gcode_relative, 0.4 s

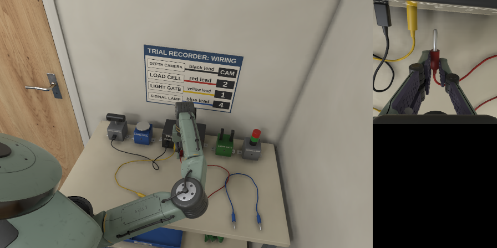R 749 -36 67, 0 0 -100, 49 -87 0, 12. Base. Camera 77 -431 933, 65 37 -66, 54 -84 7

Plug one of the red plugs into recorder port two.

G91 G1 X8.0 Y4.8 Z-13.2 A0.0 B-0.2 C-2.5 S0.0
